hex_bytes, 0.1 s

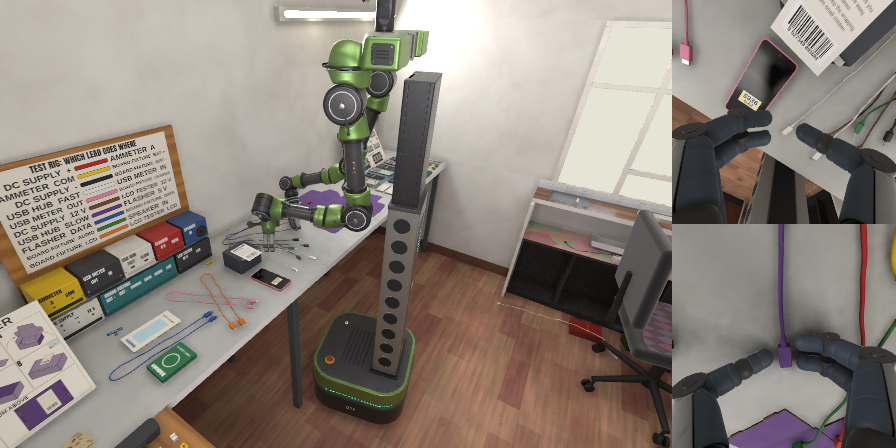R -191 958 1584, 1 100 4, -39 -3 92, 21, tips 0 -19 127, 12 19 130, -12 19 130. L -250 833 1228, 2 100 -4, -2 4 100, 23, tips 0 21 129, 12 -20 131, -12 -20 131. Base. Camera 1757, 1 50 86, 100 -2 0

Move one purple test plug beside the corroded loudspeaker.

800800800800800800D0D8008187FA8007E17FF8007E6801800800800800800800D06800800800800800800800800800800800800
